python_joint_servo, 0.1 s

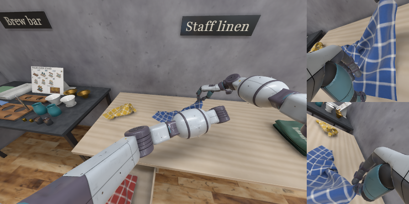R joints 107 37 -94 49 -43 55 111, 950 -269 989, 10 18 -98, 46 86 21, 0, tips 17 55 150, 32 67 154, 5 68 154. L joints 81 -7 -70 68 14 -109 102, 764 -207 866, 1 3 -100, -72 -70 -3, 40, tips 21 -28 153, 30 -88 155, 6 -88 154. Torso joints 483. Base. Head 9 35. Camera 201 13 1464, 81 12 -58, 15 -99 0
right.servo_j([1.866, 0.648, -1.644, 0.849, -0.750, 0.962, 1.944])
right.gripper.move(0.000)
right.move_thumb(0.017, 0.055, 0.150)
right.move_index(0.032, 0.067, 0.154)
right.move_middle(0.005, 0.068, 0.154)
left.servo_j([1.409, -0.128, -1.230, 1.184, 0.240, -1.905, 1.780])
left.gripper.move(0.040)
left.move_thumb(0.021, -0.028, 0.153)
left.move_index(0.030, -0.088, 0.155)
left.move_middle(0.006, -0.088, 0.154)
torso.move(0.483)
base.move(0.000, 0.000, 0.000)
head.move(0.149, 0.619)

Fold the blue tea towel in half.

right.servo_j([1.868, 0.649, -1.644, 0.849, -0.750, 0.963, 1.944])
right.move_thumb(0.026, 0.085, 0.135)
right.move_index(0.029, 0.044, 0.143)
right.move_middle(0.007, 0.057, 0.148)
left.servo_j([1.458, -0.185, -1.276, 1.049, 0.313, -1.854, 1.839])
